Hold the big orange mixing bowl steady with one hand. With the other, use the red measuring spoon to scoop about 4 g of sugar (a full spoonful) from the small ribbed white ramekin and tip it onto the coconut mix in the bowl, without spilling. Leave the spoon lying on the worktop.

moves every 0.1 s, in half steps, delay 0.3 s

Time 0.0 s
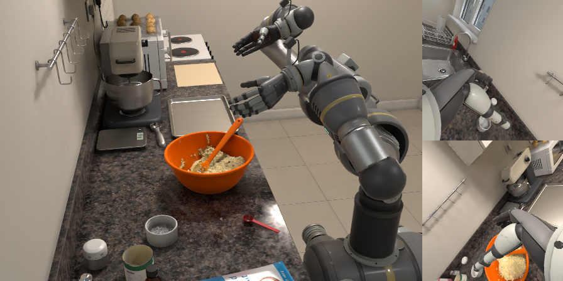C527 R524602608439527426432530567081t513490603i518589604m503590605r489590602l476588586e546619690 L512604513412532534532490594080t513510603i518411604m503411605r489410602l476412586e586634462

hold
R504492500 L504490500e492502502
R512474501500500502500e495490488 L512472501500500502500e480502507
R516456501500500504500e493484482 L516454503500500504500e477494513
R510448502e503476486 L510446502e475486519
R504450502e510474490 L504448502e477484523
R500458500e516476495 L498458500e485486521
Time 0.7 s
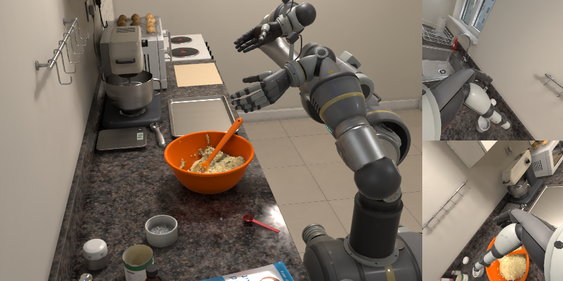C527 R527597608438526426432529567081t513490603i518589604m503590605r489590602l476588586e546617688 L515598513411531534533491594080t513510603i518411604m503411605r489410602l476412586e582633464

R494462498e518476499 L494464498e491486522
R494464498e518478499 L494464500e489488525
R490470498e518482499 L490472500e485496529
R486484499500500498500e514488501 L484488499500500498500e481508529
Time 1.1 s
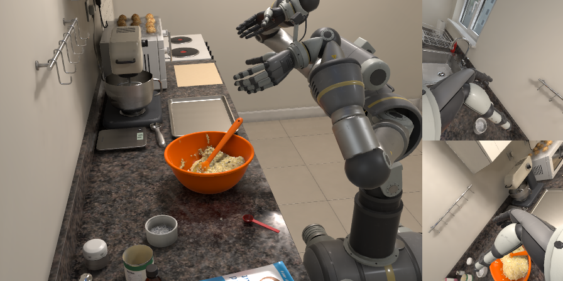C527 R527585608438526426432529567081t513490603i518589604m503590605r489590602l476588586e549611687 L515586513411531534533491594080t513510603i518411604m503411605r489410602l476412586e579629469

R484500499500500496500e504502500 L484502497500500496500e473522527
Re496506498 L490506498e479518517
hold
hold
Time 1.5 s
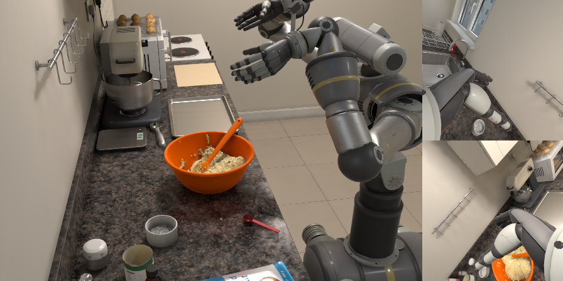C527 R525582608439527426432530567081t513490603i518589604m503590605r489590602l476588586e552609687 L513584513412532534533491594080t513510603i518411604m503411605r489410602l476412586e575631475

hold
hold
Lr500502500
Li501500500m501500500r500521501l501508504
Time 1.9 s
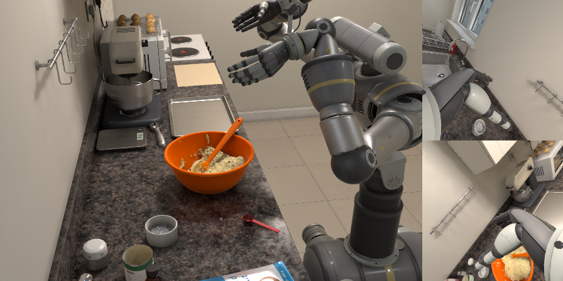C527 R525582608439527426432530567081t513490603i518589604m503590605r489590602l476588586e551609686 L513584513412532534533491594080t513510603i518411604m503411605r489410602l476412586e574632476

Li502500500r501546487l503534504
Lm502500500r502549465l506552486
Lr502532455l505543464
Ll503520464
